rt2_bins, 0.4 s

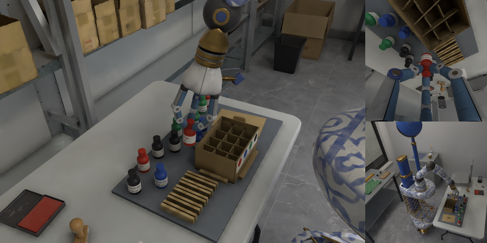R 484 142 721, 14 22 -97, -58 81 10, 14, tips 0 -15 146, 14 8 146, -13 7 146. Base. Camera 90 579 1147, 56 -59 -59, -73 -68 -3

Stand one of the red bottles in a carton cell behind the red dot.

0 111 108 127 125 129 128 255 128 128 128 128 128 128 128 128 128 128 128 128
